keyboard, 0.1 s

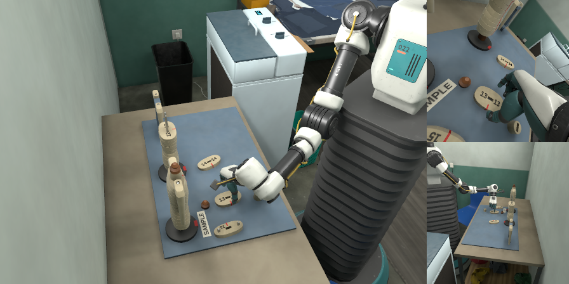R 51 929 754, 1 100 0, -39 0 92, 44, tips 15 7 124, 15 87 126, 6 44 74, -10 40 66, -22 39 59. Base. Camera 979, 0 68 73, 100 0 0

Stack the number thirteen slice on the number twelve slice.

> f6 x4 thumb 0 5 0 index 0 -4 0
